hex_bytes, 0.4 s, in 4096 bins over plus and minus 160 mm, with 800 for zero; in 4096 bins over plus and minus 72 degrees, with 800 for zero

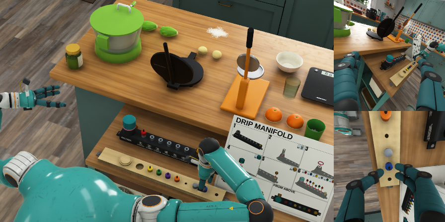R 195 1502 1112, 4 99 11, 40 -11 91, 24, tips 0 -21 145, 12 20 147, -12 20 146. L -365 1311 1362, 95 14 29, 33 -33 -89, 126, tips 0 75 145, 12 -74 147, -12 -74 147. Base. Camera 2365, 2 71 70, 100 -3 0

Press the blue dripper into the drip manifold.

7FB7EC8B8800800800CEA800800800800800800800800800800800800800800800000800800800800800800800800800800800800
